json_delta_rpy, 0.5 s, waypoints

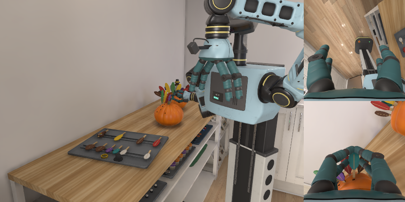R -152 -727 178, 52 -86 -2, -52 -29 -81, 0, tips 19 -5 129, 19 5 130, -19 18 130, -19 -20 130. L 448 239 458, 0 0 -100, 0 -100 0, 112, tips 19 66 131, 19 -66 131, -19 -66 131, -19 66 131. Base. Camera 907 668 587, -51 -82 -25, -85 53 -1

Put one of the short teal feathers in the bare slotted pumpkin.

{"right": {"position": {"x": 9.7, "y": 8.2, "z": -7.2}, "rotation": {"roll": -0.1, "pitch": 0.0, "yaw": 0.1}, "thumb": {"thumb_x": -0.3, "thumb_y": 16.0, "thumb_z": -9.0}, "index": {"index_x": 0.0, "index_y": -25.9, "index_z": -17.0}, "middle": {"middle_x": 0.0, "middle_y": -29.4, "middle_z": -15.0}, "ring": {"ring_x": 0.0, "ring_y": 29.4, "ring_z": -14.0}}, "left": {"position": {"x": 0.2, "y": 0.0, "z": -0.1}, "rotation": {"roll": -0.1, "pitch": 0.0, "yaw": 0.0}}, "base": {"forward": 0.0, "left": -0.1, "turn_left": 0.0}}
